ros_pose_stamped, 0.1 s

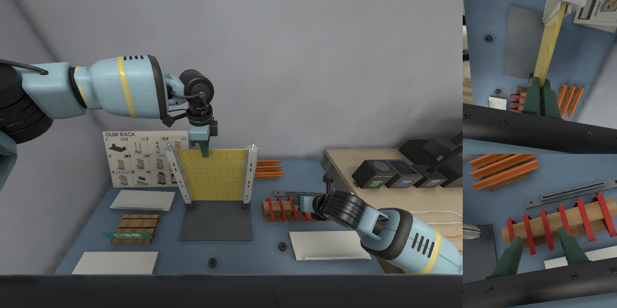R 419 -272 177, 56 2 -83, -2 -100 -4, 56. L 493 84 362, 0 0 -100, 100 0 0, 4. Base. Head 0 43. Camera 121 0 708, 73 0 -69, 0 -100 0
right_pose: {position: {x: 0.4191, y: -0.2721, z: 0.1767}, orientation: {x: -0.956, y: 0.017, z: -0.293, w: 0.017}}
right_gripper: {position: 0.0558}
left_pose: {position: {x: 0.4928, y: 0.0841, z: 0.3624}, orientation: {x: -0.709, y: -0.705, z: 0.000, w: 0.001}}
left_gripper: {position: 0.0036}
base: {forward: 0.0000, left: 0.0000, turn_left: 0.000}
head: {pan: -0.001, tilt: 0.758}

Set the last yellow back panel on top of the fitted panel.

right_pose: {position: {x: 0.4193, y: -0.2720, z: 0.1768}, orientation: {x: -0.956, y: 0.017, z: -0.293, w: 0.017}}
right_gripper: {position: 0.0358}
left_pose: {position: {x: 0.4927, y: 0.0841, z: 0.3604}, orientation: {x: -0.709, y: -0.705, z: 0.003, w: 0.002}}
left_gripper: {position: 0.0249}
base: {forward: 0.0000, left: -0.0001, turn_left: 0.000}
